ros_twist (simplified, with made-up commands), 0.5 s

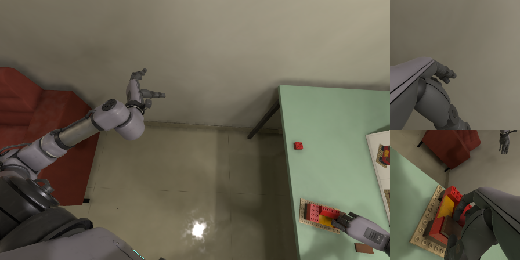R 455 -479 59, 31 9 -94, -16 99 4, 15, tips 15 25 109, 23 65 109, 5 44 66, -12 41 59, -27 39 54. L 463 400 247, 83 -5 -56, -23 -94 -25, 96, tips 15 12 123, 26 -106 124, 5 -106 125, -16 -106 122, -40 -102 103. Base. Camera 207 31 832, 30 20 -93, 56 -83 0

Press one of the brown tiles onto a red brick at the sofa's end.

right_twist: {linear: {x: 0.000, y: 0.001, z: 0.006}, angular: {x: 0.00, y: 0.00, z: 0.04}}
right_gripper: {position: 0.000}
right_thumb: {thumb_x: 0.000, thumb_y: -0.004, thumb_z: 0.002}
right_index: {index_x: 0.000, index_y: 0.004, index_z: 0.002}
right_middle: {middle_x: 0.000, middle_y: 0.000, middle_z: 0.002}
right_ring: {ring_x: 0.000, ring_y: 0.002, ring_z: 0.000}
right_little: {little_x: -0.001, little_y: -0.002, little_z: 0.000}
left_twist: {linear: {x: 0.000, y: 0.000, z: 0.000}, angular: {x: 0.00, y: 0.00, z: 0.00}}
left_gripper: {position: 0.096}
left_thumb: {thumb_x: 0.000, thumb_y: 0.000, thumb_z: 0.000}
left_index: {index_x: 0.000, index_y: 0.000, index_z: 0.000}
left_middle: {middle_x: 0.000, middle_y: 0.000, middle_z: 0.000}
left_ring: {ring_x: 0.000, ring_y: 0.000, ring_z: 0.000}
left_little: {little_x: 0.000, little_y: 0.000, little_z: 0.000}
cmd_vel: {linear: {x: 0.000, y: 0.000}, angular: {z: 0.000}}
